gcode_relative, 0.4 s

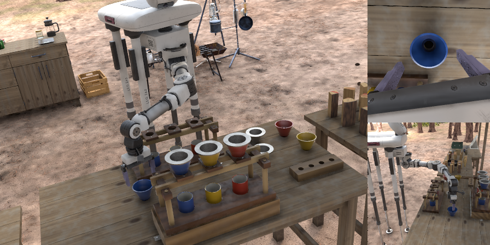R 694 -486 110, 0 1 -100, 4 -100 -1, 110. Base. Camera 1988 -958 1010, -79 43 -45, 53 84 -12

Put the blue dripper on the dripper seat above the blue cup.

G91 G1 X1.7 Y-1.1 Z-5.8 A0.0 B-0.2 C0.4 S109.9
